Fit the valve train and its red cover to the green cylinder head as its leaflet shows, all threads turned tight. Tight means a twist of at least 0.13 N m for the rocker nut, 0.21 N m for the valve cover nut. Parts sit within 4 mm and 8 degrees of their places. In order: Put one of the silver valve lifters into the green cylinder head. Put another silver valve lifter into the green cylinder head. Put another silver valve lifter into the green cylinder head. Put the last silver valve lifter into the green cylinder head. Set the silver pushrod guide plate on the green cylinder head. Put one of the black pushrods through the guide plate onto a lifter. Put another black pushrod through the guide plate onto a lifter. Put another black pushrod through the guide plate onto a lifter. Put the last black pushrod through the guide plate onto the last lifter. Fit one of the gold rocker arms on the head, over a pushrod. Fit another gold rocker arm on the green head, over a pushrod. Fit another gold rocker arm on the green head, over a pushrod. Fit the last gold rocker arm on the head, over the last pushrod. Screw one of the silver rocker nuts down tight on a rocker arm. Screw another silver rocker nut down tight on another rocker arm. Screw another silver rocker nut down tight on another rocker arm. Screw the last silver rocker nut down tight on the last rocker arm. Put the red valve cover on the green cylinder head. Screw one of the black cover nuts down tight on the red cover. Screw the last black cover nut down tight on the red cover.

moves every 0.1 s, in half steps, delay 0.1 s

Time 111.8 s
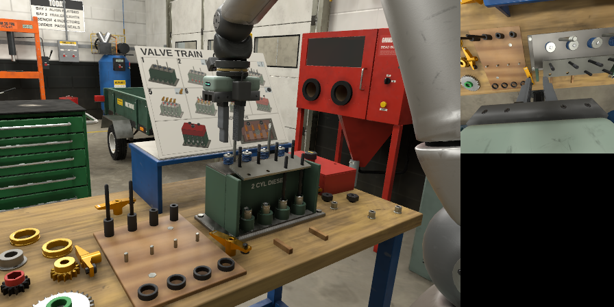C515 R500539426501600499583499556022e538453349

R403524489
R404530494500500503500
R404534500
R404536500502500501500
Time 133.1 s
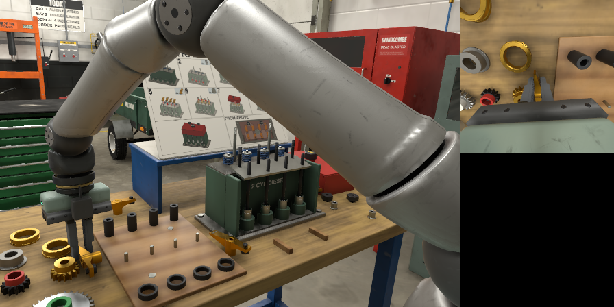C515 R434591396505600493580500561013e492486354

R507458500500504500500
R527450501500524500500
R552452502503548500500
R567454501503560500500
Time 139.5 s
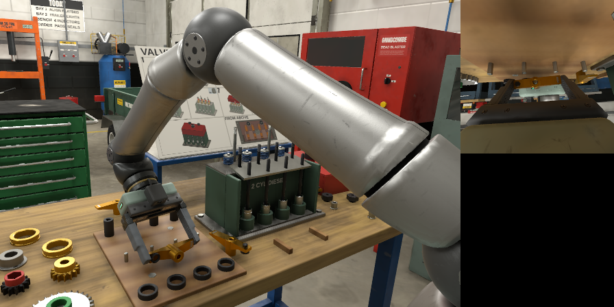C515 R478584393551565443574501567096e498493372

R556428503492482547500
R559426502491478551500
R560424503494478551500
R560424503497478550500
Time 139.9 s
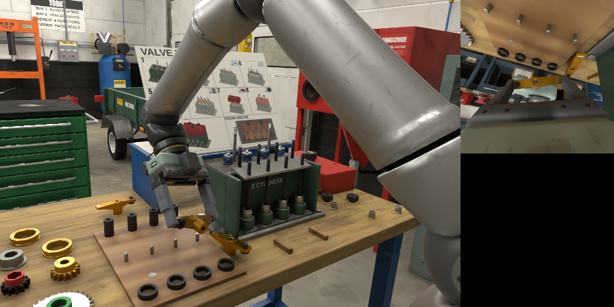C515 R489568393534576445559528575096e516472368

R560424508498474552500
R559426515502472554500
R557430528503472555500
R551434542506470558500
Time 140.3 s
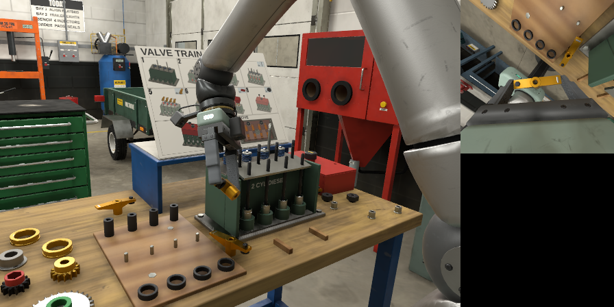C515 R503552395510585449528547584096e538456359

R543442558511468558500
R537452574512468557500
R526464588514470554500
R520472596517472553500
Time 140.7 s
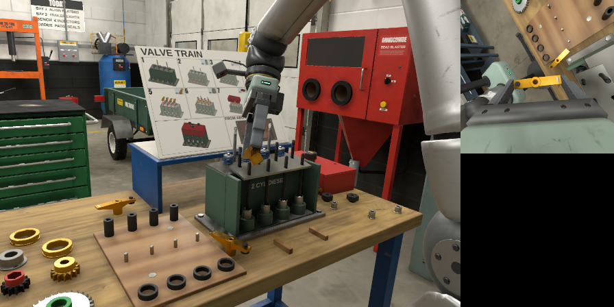C515 R513539408483587454486544589096e550452356

R516478601520474550500e513524553
R513482601522476547500
R510488596520478543500
R510492583519482537500
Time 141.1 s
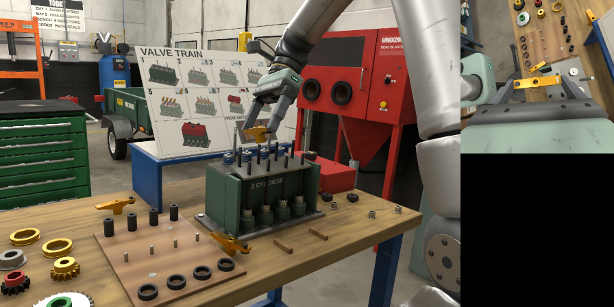C515 R516533430459582461455519587096e554457368

R504510554513488525500
R501522521507494510500
R501516506
R500506500502500501500
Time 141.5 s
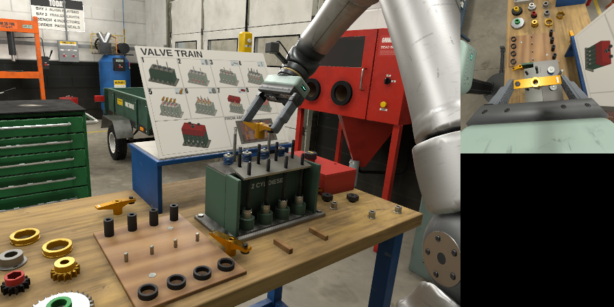C515 R518535442447577464444501583096e557463377

hold
hold
hold
R502502501498500499500
R503506502
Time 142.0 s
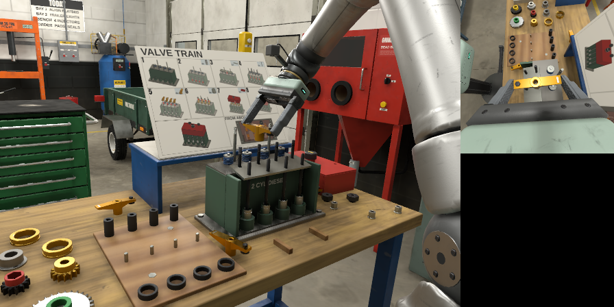C515 R518536442447577465444500583096e557463377

R502508501
R500508500
R500508500
R500508500
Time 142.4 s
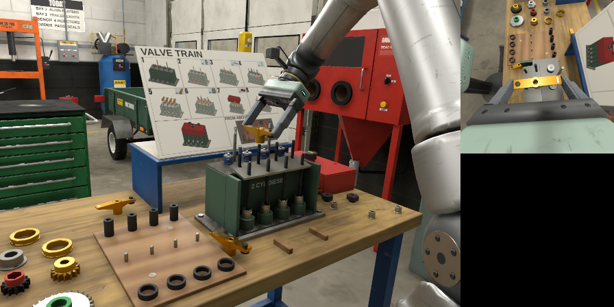C515 R518537443447577464444500583096e557464378

R500508500
R500508500
hold
hold
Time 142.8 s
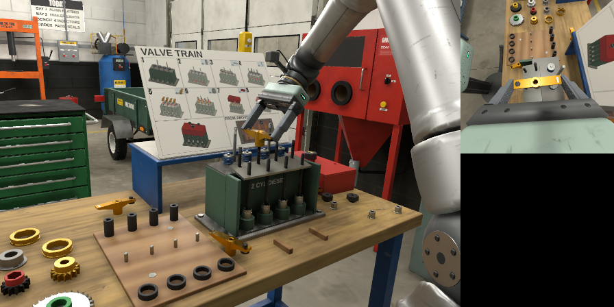C515 R518539443447577464444501583096e557464379

hold
R500512500
R500524500
R500528500
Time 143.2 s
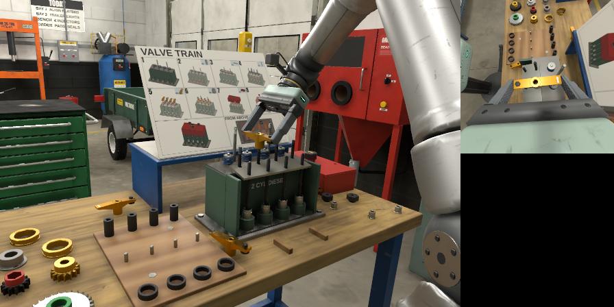C515 R518541443447577464444500583096e557464379

R500526500
R500524500
R500524500501500498500
R500520500
